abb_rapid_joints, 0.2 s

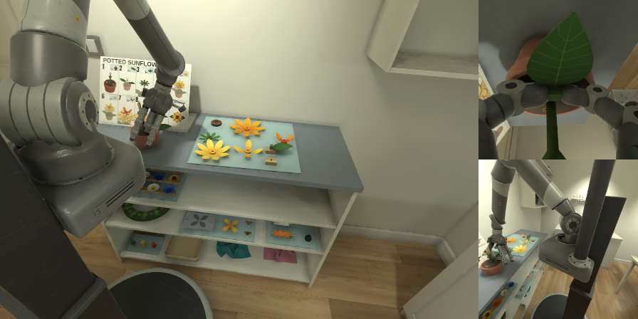R joints -33 42 -21 113 36 57 118, 475 220 80, -22 33 -92, -92 -38 9, 10, tips 0 -21 158, 30 100 175, 0 12 160, -30 95 176. Torso joints 857. Base. Camera -149 -453 608, 72 31 -62, 44 -90 5
MoveAbsJ [-32.9,41.9,-21.0,113.0,36.2,56.7,117.7], vmax, fine, tool0;
g_MoveTo 9.8;
Set_thumb [0.0,-21.2,157.7];
Set_index [30.3,99.7,174.6];
Set_middle [0.0,11.9,160.0];
Set_ring [-30.3,95.1,176.5];
Set_torso [857.5];
Set_base [0.0,0.0,0.0];

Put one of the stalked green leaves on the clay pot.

MoveAbsJ [-32.8,42.3,-20.8,112.9,36.7,56.3,117.4], vmax, fine, tool0;
g_MoveTo 0.0;
Set_thumb [0.0,-15.3,154.9];
Set_index [30.3,99.4,174.8];
Set_middle [0.0,3.7,155.8];
Set_ring [-30.3,95.0,176.5];
